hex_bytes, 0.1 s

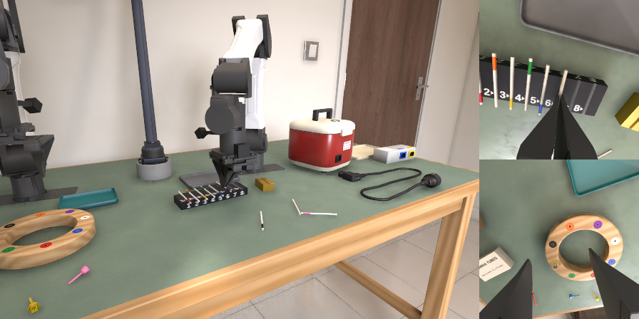R -399 159 479, -3 100 -3, 93 4 38, 75. L -39 242 647, 0 100 -2, 85 1 52, 3. Camera 276, 0 27 96, 100 0 0

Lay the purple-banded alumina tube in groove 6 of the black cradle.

800800800800800800000804801809800800800FFF
